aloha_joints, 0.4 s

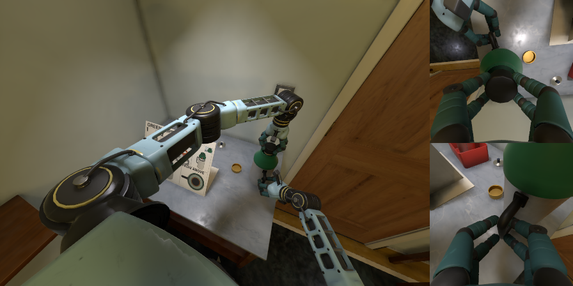R joints 29 6 -47 73 -132 47 -123, 527 100 112, 31 67 -67, 91 -42 0, 5, tips 18 -11 131, 19 11 132, -19 11 131, -19 -11 131. L joints 83 16 -82 48 -99 90 132, 616 146 263, 0 0 -100, -17 99 0, 33, tips 19 24 130, 19 -25 130, -19 -25 131, -19 25 130. Torso joints 831. Base. Head 40 45. Camera 118 53 734, 54 46 -71, 64 -76 0
[1.452, 0.273, -1.439, 0.839, -1.725, 1.567, 2.296, 0.30, 0.019, 0.024, 0.130, 0.019, -0.025, 0.130, -0.019, -0.025, 0.131, -0.019, 0.025, 0.130, 0.507, 0.099, -0.822, 1.266, -2.297, 0.813, -2.146, 0.05, 0.018, -0.011, 0.131, 0.019, 0.011, 0.132, -0.019, 0.011, 0.131, -0.019, -0.011, 0.131, 0.831, 0.000, 0.000, 0.000, 0.700, 0.786]

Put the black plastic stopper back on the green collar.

[1.436, 0.268, -1.445, 0.829, -1.730, 1.547, 2.293, 0.16, 0.018, 0.004, 0.123, 0.020, 0.008, 0.115, -0.018, 0.010, 0.114, -0.018, -0.009, 0.114, 0.508, 0.098, -0.821, 1.263, -2.295, 0.813, -2.148, 0.04, 0.019, -0.011, 0.131, 0.019, 0.011, 0.131, -0.019, 0.011, 0.131, -0.019, -0.011, 0.132, 0.831, 0.000, 0.000, 0.000, 0.699, 0.785]
